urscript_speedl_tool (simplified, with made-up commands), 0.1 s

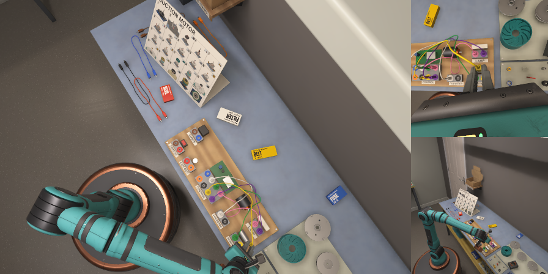R 150 1100 -151, 39 85 37, 68 0 -73, 11. Base. Camera 1268, -1 97 23, 100 1 0

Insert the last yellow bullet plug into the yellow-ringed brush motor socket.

speedl(in_tool([-0.161, -0.002, 0.119, -0.20, 0.23, 0.27]), a=5)
rq_move(255)
set_base([0.000, 0.000, 0.00])
